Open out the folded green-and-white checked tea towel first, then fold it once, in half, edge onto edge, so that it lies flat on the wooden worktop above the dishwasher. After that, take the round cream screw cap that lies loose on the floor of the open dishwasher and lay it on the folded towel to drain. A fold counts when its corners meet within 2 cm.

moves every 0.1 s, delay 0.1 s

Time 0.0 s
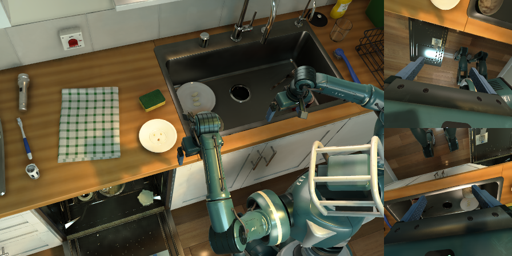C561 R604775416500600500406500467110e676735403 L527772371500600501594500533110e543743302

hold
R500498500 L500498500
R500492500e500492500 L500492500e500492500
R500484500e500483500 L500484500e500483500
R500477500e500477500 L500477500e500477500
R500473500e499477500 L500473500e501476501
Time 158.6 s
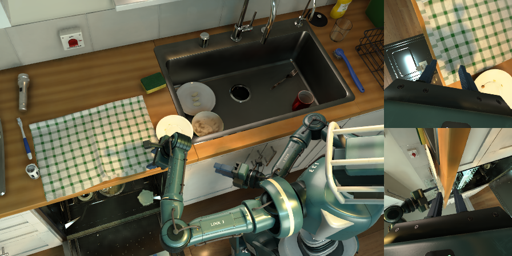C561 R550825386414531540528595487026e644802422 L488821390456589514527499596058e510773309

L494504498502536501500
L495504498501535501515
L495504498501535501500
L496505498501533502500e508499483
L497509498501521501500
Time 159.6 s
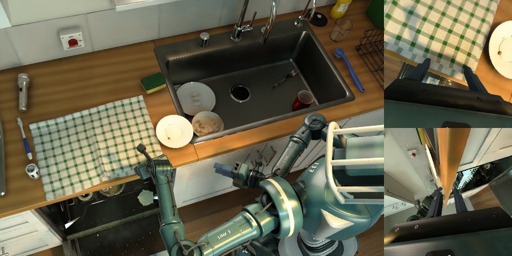C561 R550825386414531540528595487026e644802422 L485829388476586544587498550082e517769292

hold
hold
L501502500499501500504
L502502500499502500508
L503502500499503500500
L504502500500503500504
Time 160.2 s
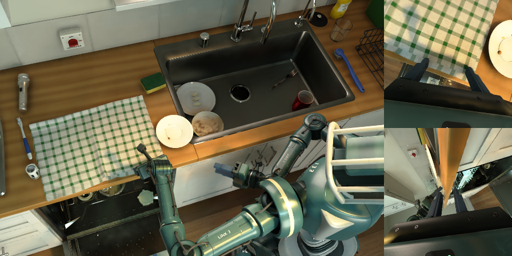C561 R550825386414531540528595487026e644802422 L485829388477587544587498549090e517769292

L504502500500503500500
L503502499499503500500
L502502499
hold
hold
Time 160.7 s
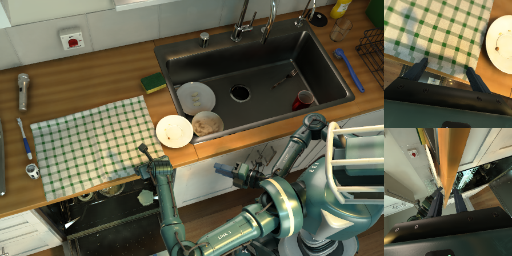C561 R550825386414531540528595487026e644802422 L486829388479586546589499545094e517769292

R502495504498494502500 L501496500
R505489508495488505500 L502489501499500500508
R509484509493485506500 L504480506
R512480506493485506500 L507475510500500500511
R514477504495485507500 L511475516499501500500
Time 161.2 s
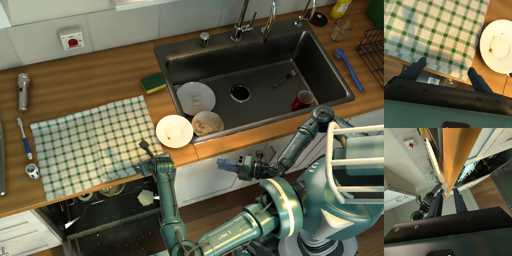C561 R552821389407528523525596484026e653800429 L487823390479587545589499545106e517769292

R517474503496485508500 L516478521497501501500
R520472501496484508500 L523486529494501502500
R523470499497484508500 L529495535491502502500
R526469497498485508500 L532500539489502502500
R528470495498485507500 L533501539488502503500
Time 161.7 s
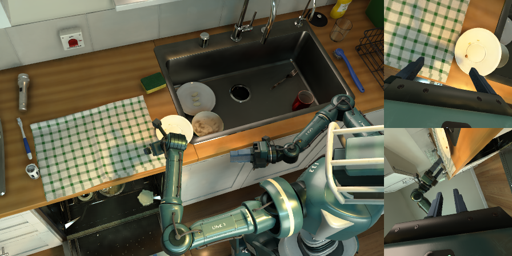C561 R562806390401515494516597483026e672794440 L498816404478590537591505542110e511772306

R533482494496484505500 L533500539488502503500e493507568
R539495495494484504500 L533500539489503503500
R544501494493484503500 L531502537489503503500
R546500491492484503500 L527506531490502502500
R548497489492484503500 L517512520494501501500
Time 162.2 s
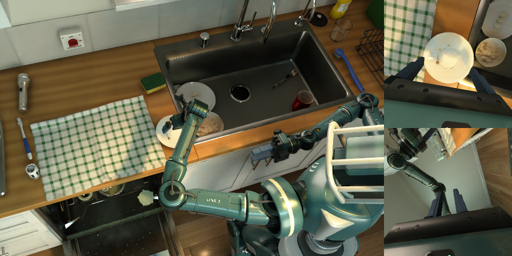C561 R582800387406506467514597478026e696793443 L514816424475595518592517536110e507776340

R551496487493484503500 L508518508
R552494485494485503500 L502522501
R548493485494486504500 L500521500
R531495491496491503500 L500514500
R511498496498496501500
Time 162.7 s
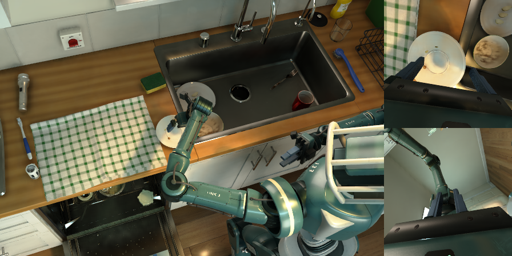C561 R608797381418496444515594471026e723796436 L517826428475596515592519535110e509779348

R500499499 L499501500
hold
L500500500
hold
L498500499
R500500500 L494500498
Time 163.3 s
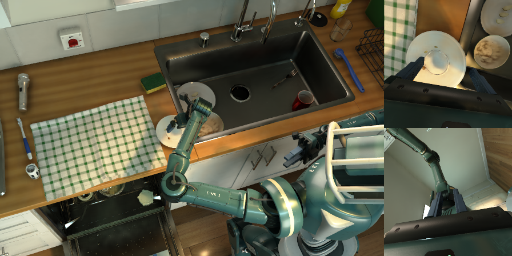C561 R609797381418495442516594470026e725796434 L517826428475596515592519535110e509780348

L492500497
L491500497
L491500496
L490500496
L490500496
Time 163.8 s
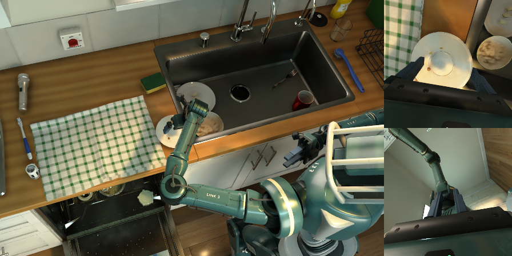C561 R609797381418495442515594470026e725796434 L514826426475596515592519535110e508779346

L491500497
L491500497
L490500497
L492500497
hold
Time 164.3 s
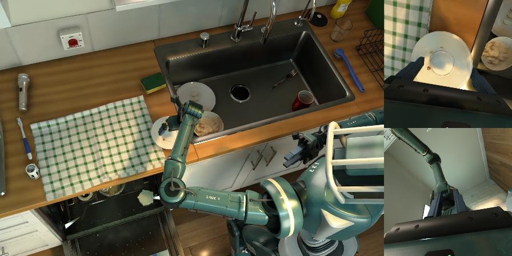C561 R609797381418495442515594470026e725796434 L509826424475596515592518535110e508779343

L499500500
hold
hold
hold
L502494500
L503488502
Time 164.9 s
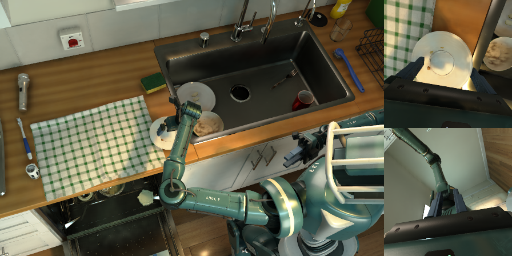C561 R609797381418495442515594470026e725796434 L508826424475596515592519535110e508779342

L503483505e501493507
L502481508e501491509
L498478516
L493476524
L490480532504499501500
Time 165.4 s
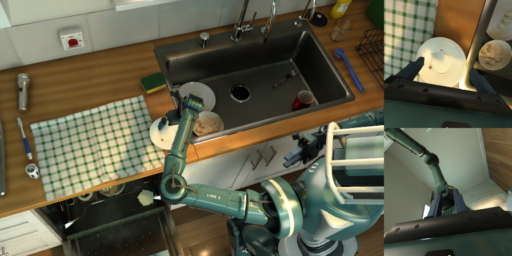C561 R609797381418495442516594470026e725796435 L508817428475596515592519535110e508776346

L488488537509499502500
L485496542513498502500
L483502547516497502500
L482505549518497502500
L482505548519497502500
